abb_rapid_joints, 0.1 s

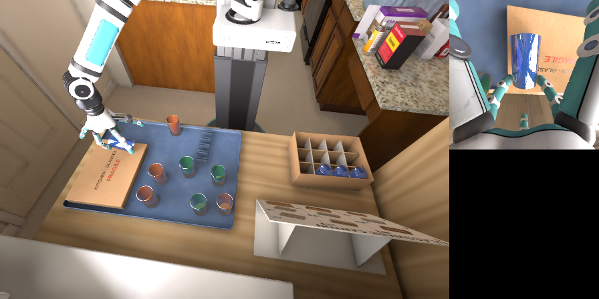R joints 42 64 68 4 46 2, 566 -443 898, 6 1 -100, 69 -73 3, 158, tips 0 -118 127, 111 -36 129, 18 27 153, -69 95 129, -28 -9 153. Torso joints 806. Base. Camera 986 47 1552, -56 -6 -83, -14 99 2
MoveAbsJ [42.2,64.0,68.1,3.7,45.7,1.8], vmax, fine, tool0;
g_MoveTo 158.1;
Set_thumb [0.0,-118.4,126.9];
Set_index [111.5,-36.0,129.5];
Set_middle [18.3,26.7,153.1];
Set_ring [-69.0,94.6,129.4];
Set_little [-28.3,-9.3,153.0];
Set_torso [805.7];
Set_base [0.0,0.0,0.0];

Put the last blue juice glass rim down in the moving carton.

MoveAbsJ [40.3,61.2,70.7,0.4,47.6,6.0], vmax, fine, tool0;
g_MoveTo 147.5;
Set_thumb [0.0,-118.5,126.8];
Set_index [111.4,-36.0,129.5];
Set_middle [13.3,21.9,151.4];
Set_ring [-69.4,95.1,128.8];
Set_little [-22.3,-5.6,151.2];
